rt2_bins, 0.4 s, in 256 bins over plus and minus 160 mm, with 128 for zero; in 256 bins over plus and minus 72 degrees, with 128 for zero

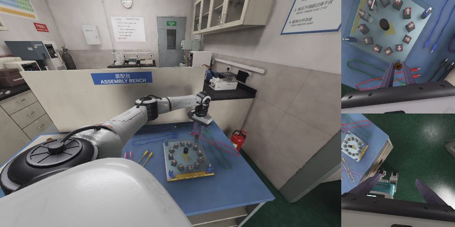R 335 -164 525, 0 0 -100, 0 -100 0, 128. L 578 407 70, 1 0 -100, -13 99 0, 27. Base. Head 54 32. Camera 123 72 575, 50 68 -53, 81 -59 0

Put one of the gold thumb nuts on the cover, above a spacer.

0 128 128 128 128 128 128 0 128 128 128 128 128 128 180 128 128 128 128 128
